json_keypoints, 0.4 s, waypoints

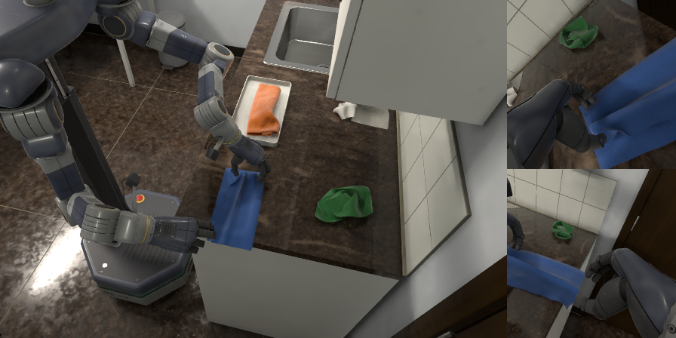R 465 -279 987, 31 39 -87, 94 1 34, 34, tips 15 22 124, 24 71 125, 6 71 125, -10 40 66, -22 39 60. L 525 -36 930, -5 -1 -100, -100 -6 5, 55, tips 15 -13 125, 23 -84 126, 7 -82 125, -10 -41 65, -21 -39 59. Base. Camera 658 -655 1761, -11 61 -79, 97 23 3
{"right": {"points": [427.6, -326.3, 1091.0, 439.5, -279.4, 977.9, 490.0, -279.1, 996.1], "thumb": [14.7, 22.4, 124.2], "index": [23.6, 70.8, 125.0], "middle": [6.4, 71.3, 125.3], "ring": [-9.9, 40.1, 65.9], "little": [-21.7, 39.4, 59.6]}, "left": {"points": [531.6, -35.2, 1049.7, 488.2, -38.0, 931.7, 562.7, -33.6, 927.9], "thumb": [15.2, -13.1, 124.6], "index": [23.4, -83.8, 125.7], "middle": [6.5, -81.9, 125.2], "ring": [-9.8, -40.7, 65.0], "little": [-21.0, -39.0, 58.7]}, "base": [0.0, 0.0, 0.000]}

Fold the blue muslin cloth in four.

{"right": {"points": [427.9, -326.1, 1090.9, 439.6, -279.3, 977.8, 490.4, -279.0, 996.1], "thumb": [14.9, 22.8, 124.3], "index": [23.5, 70.2, 124.9], "ring": [-9.9, 40.1, 65.8], "little": [-21.5, 39.4, 59.8]}, "left": {"points": [525.9, -35.9, 1046.9, 501.4, -37.9, 926.9, 550.8, -34.4, 927.0], "thumb": [15.5, -27.5, 122.9], "index": [23.0, -71.9, 124.9], "middle": [6.5, -71.3, 124.3], "ring": [-9.7, -40.7, 60.5], "little": [-20.3, -40.2, 55.1]}, "base": [-0.1, 0.0, 0.000]}
